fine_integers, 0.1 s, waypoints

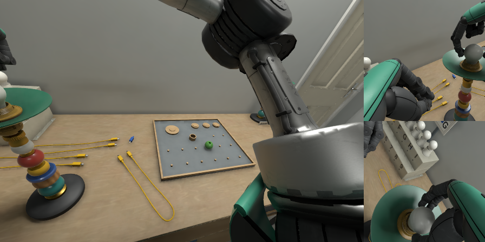R 525 44 338, 2 -2 -100, 99 13 1, 43, tips 12 17 124, 24 74 125, 6 74 125, -10 43 55, -22 42 51. L 565 209 317, -23 -57 -79, -73 63 -25, 0, tips 13 -41 123, 22 -49 125, 4 -51 125, -12 -51 122, -28 -53 109. Base. Head -41 24. Camera 177 -60 467, 57 -60 -56, -64 -76 16
52530,4445,33767,20599,23401,-31,4259,1220,1672,12421,2430,7420,12523,640,7442,12539,-1004,4322,5541,-2187,4202,5057,56526,20863,31692,9858,-24095,6472,0,1304,-4086,12302,2193,-4862,12505,377,-5144,12479,-1235,-5098,12176,-2798,-5312,10941,0,0,0,-7138,4182

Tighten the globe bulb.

52478,4418,33773,20764,23254,-1,6497,1429,612,12422,2383,8612,12533,640,8628,12544,-1000,4143,6081,-2139,3977,5536,56495,20913,31706,9918,-24211,6587,0,1451,-4495,12303,2221,-5145,12499,418,-5184,12505,-1239,-5191,12182,-2792,-5308,10942,-6,-5,-4,-7003,4140
